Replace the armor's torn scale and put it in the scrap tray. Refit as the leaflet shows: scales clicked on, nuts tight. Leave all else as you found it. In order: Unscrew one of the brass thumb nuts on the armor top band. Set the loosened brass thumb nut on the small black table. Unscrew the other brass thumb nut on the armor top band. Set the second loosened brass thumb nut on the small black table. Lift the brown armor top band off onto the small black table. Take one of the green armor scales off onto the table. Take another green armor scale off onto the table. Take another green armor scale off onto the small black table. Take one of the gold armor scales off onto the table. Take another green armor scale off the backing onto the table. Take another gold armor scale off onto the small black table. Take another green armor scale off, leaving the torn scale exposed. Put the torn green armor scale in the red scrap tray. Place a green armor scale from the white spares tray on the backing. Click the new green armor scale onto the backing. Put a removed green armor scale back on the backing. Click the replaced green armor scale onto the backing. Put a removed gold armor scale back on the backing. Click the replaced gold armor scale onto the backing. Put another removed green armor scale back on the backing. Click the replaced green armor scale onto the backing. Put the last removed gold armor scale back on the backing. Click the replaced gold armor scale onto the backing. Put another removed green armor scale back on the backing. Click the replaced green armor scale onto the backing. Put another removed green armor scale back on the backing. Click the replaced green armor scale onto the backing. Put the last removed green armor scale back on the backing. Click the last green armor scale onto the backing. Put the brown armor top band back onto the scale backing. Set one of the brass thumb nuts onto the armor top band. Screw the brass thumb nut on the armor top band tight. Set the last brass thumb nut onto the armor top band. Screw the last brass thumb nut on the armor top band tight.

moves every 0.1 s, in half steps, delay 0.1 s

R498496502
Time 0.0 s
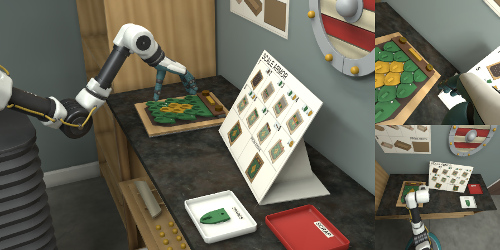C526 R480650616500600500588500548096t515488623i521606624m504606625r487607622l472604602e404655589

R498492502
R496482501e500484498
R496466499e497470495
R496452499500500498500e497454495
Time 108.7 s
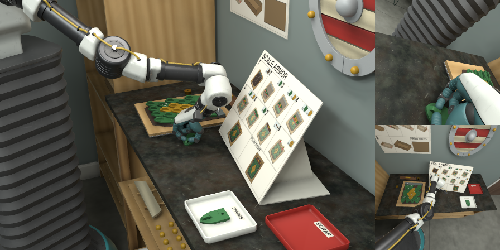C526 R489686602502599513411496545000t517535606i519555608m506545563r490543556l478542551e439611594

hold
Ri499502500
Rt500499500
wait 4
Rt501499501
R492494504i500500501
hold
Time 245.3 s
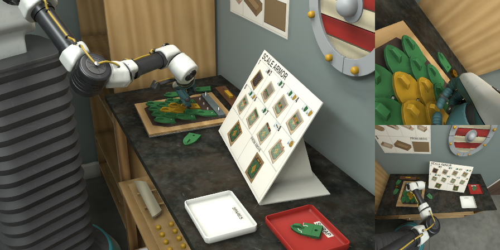C526 R489679655524596515469493595000t517536606i519556607m507544567r490542560l478541554e424618580

R500500502
hold
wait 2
Rt500501500i500499500
Rt500500499i500499500
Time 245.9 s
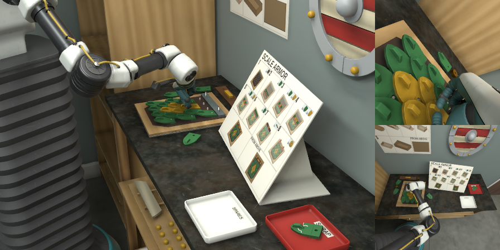C526 R489679655524596515469493595000t517536606i519556607m507544567r490542560l478541554e424619580

Rt500498500i500502500
Rt500498500
Ri500502500
Rt500499500
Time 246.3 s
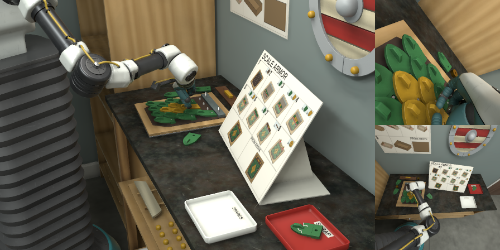C526 R489679655524596515469493595002t517534606i519557607m507544567r490542560l478541554e424619580

R498492502
R498486502
R502482500494502500500t500501500i499502500m500500502r500500502l500500501
R508482498482504496500m500500505r500498503l500500502
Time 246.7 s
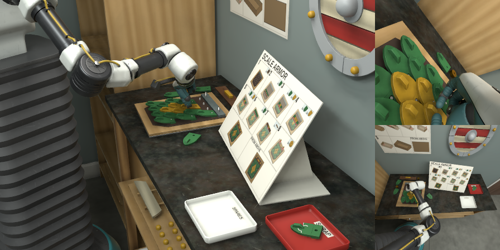C526 R489677655524596513470494595002t517534606i518558608m507544567r490542560l478541554e425618580

R520484498474508494500m500500505r500498504
R532490494470510492500m500500505l500500502
R538498492470510492500t501500501m500500502r500500502
R536508490470508492500m500500502r500500502l500500502
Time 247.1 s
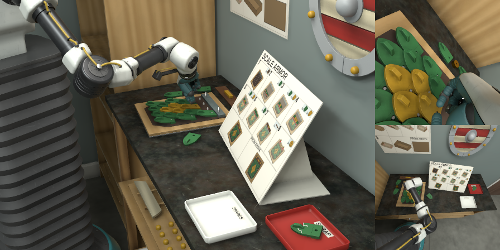C526 R495676653529595493475514596002t517534606i518560608m507544573r490540564l478541557e425623588

R526512494476506494500
R510516498486504496500r500500502
R500516500l501498502
R496516500
